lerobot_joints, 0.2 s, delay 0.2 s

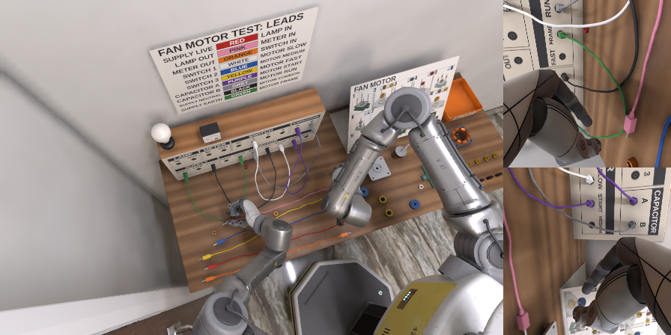R joints 99 47 -120 129 -123 103 -78, 443 -320 110, -15 -72 -67, 98 -20 0, 9, tips 16 32 134, 16 69 136, 7 47 80, -11 44 71. L joints 93 31 -122 109 20 -74 68, 675 73 75, 50 60 -62, -72 69 8, 9, tips 16 -33 134, 16 -69 136, 7 -47 80, -11 -43 72. Torso joints 753. Base. Camera 480 174 1187, 22 -25 -94, -77 -64 -1
{"right_j1.pos": 99.2, "right_j2.pos": 46.8, "right_j3.pos": -119.7, "right_j4.pos": 128.9, "right_j5.pos": -123.0, "right_j6.pos": 103.3, "right_j7.pos": -78.4, "right_grip.pos": 9, "right_thumb_x.pos": 15.6, "right_thumb_y.pos": 32.4, "right_thumb_z.pos": 134.3, "right_index_x.pos": 16.3, "right_index_y.pos": 69.0, "right_index_z.pos": 135.7, "right_middle_x.pos": 6.7, "right_middle_y.pos": 47.1, "right_middle_z.pos": 80.0, "right_ring_x.pos": -10.7, "right_ring_y.pos": 43.9, "right_ring_z.pos": 71.3, "left_j1.pos": 93.0, "left_j2.pos": 31.5, "left_j3.pos": -122.2, "left_j4.pos": 109.3, "left_j5.pos": 20.3, "left_j6.pos": -74.0, "left_j7.pos": 68.5, "left_grip.pos": 9, "left_thumb_x.pos": 15.6, "left_thumb_y.pos": -32.6, "left_thumb_z.pos": 134.1, "left_index_x.pos": 16.2, "left_index_y.pos": -69.1, "left_index_z.pos": 135.6, "left_middle_x.pos": 7.1, "left_middle_y.pos": -46.5, "left_middle_z.pos": 80.4, "left_ring_x.pos": -10.8, "left_ring_y.pos": -43.3, "left_ring_z.pos": 71.5, "t1.pos": 752.7, "forward.pos": 0.0, "left.pos": 0.0, "turn_left.pos": 0.0}

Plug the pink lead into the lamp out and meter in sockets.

{"right_j1.pos": 90.8, "right_j2.pos": 47.9, "right_j3.pos": -120.4, "right_j4.pos": 122.6, "right_j5.pos": -118.5, "right_j6.pos": 104.7, "right_j7.pos": -69.8, "right_grip.pos": 9, "right_thumb_x.pos": 15.4, "right_thumb_y.pos": 32.5, "right_thumb_z.pos": 134.3, "right_index_x.pos": 16.0, "right_index_y.pos": 68.9, "right_index_z.pos": 135.4, "right_middle_x.pos": 6.3, "right_middle_y.pos": 47.4, "right_middle_z.pos": 79.4, "right_ring_x.pos": -10.7, "right_ring_y.pos": 43.9, "right_ring_z.pos": 71.0, "left_j1.pos": 89.0, "left_j2.pos": 29.1, "left_j3.pos": -119.3, "left_j4.pos": 105.6, "left_j5.pos": 23.2, "left_j6.pos": -79.0, "left_j7.pos": 74.4, "left_grip.pos": 9, "left_thumb_x.pos": 15.4, "left_thumb_y.pos": -32.7, "left_thumb_z.pos": 134.1, "left_index_x.pos": 16.0, "left_index_y.pos": -68.8, "left_index_z.pos": 135.5, "left_middle_x.pos": 7.1, "left_middle_y.pos": -46.6, "left_middle_z.pos": 80.6, "left_ring_x.pos": -10.7, "left_ring_y.pos": -43.0, "left_ring_z.pos": 70.8, "t1.pos": 752.8, "forward.pos": 0.1, "left.pos": 0.0, "turn_left.pos": 0.0}
